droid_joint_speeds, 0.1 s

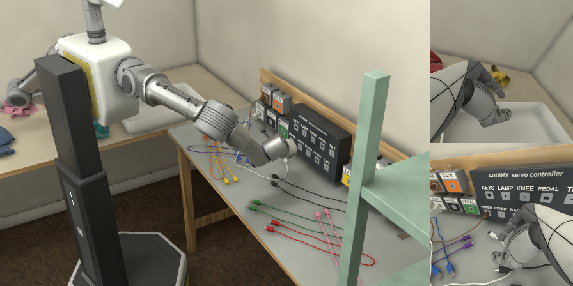R joints -7 92 -41 105 30 12 94, 485 -492 917, 13 63 -76, 98 -20 1, 12, tips 15 31 134, 17 71 135, 7 47 80, -11 44 71. L joints -39 46 -13 140 -38 -57 151, 381 418 981, 84 -22 -50, -26 -97 0, 12, tips 15 -30 134, 17 -71 136, 7 -47 80, -11 -44 71. Torso joints 791. Base. Camera -677 -1547 1916, 54 67 -52, 76 -65 -4

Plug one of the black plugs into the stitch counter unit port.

[1.02, -0.33, -1.21, -1.34, -0.86, 1.34, 0.46, 0.88, 0.000, 0.000, 0.000, 0.000, 0.000, 0.000, 0.000, 0.000, 0.000, 0.000, 0.000, 0.000, 0.00, 0.00, 0.00, -0.01, 0.00, 0.00, 0.00, 0.88, 0.000, 0.000, 0.000, 0.000, 0.000, 0.000, 0.000, 0.000, 0.000, 0.000, 0.000, 0.000, 0.001, 0.000, 0.000, 0.00]
